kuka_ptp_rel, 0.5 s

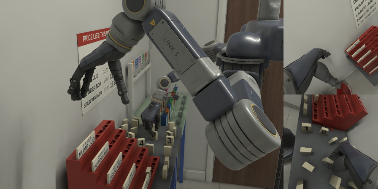R joints 51 83 -117 87 103 -40 -39, 468 -195 45, -8 -16 -98, 41 90 -18, 3, tips 15 33 125, 16 59 126, 7 43 74, -10 40 66, -22 38 59. L joints 92 89 -44 104 92 -99 11, 373 418 412, 0 0 -100, -100 0 0, 96, tips 15 12 123, 21 -106 124, 4 -106 125, -13 -107 122, -28 -104 102. Torso joints 634. Base. Camera 44 961 610, 37 -88 -30, -92 -39 0

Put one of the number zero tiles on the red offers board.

R: PTP_REL {A1 -2.50, A2 2.00, A3 6.06, A4 0.05, A5 8.73, A6 -11.36, A7 -17.34}
R: GRIP(0.0)
R: SET_thumb({thumb_x 0.8, thumb_y 7.7, thumb_z -1.0})
R: SET_index({index_x 0.9, index_y -5.8, index_z -1.2})
R: SET_middle({middle_x 0.1, middle_y 0.1, middle_z -5.6})
R: SET_ring({ring_x 0.0, ring_y 0.4, ring_z -4.9})
R: SET_little({little_x 0.4, little_y 0.9, little_z -4.5})
L: PTP_REL {A1 -0.14, A2 0.50, A3 0.32, A4 -0.53, A5 0.33, A6 -0.25, A7 -0.04}
SET_torso({t1 -3.7})
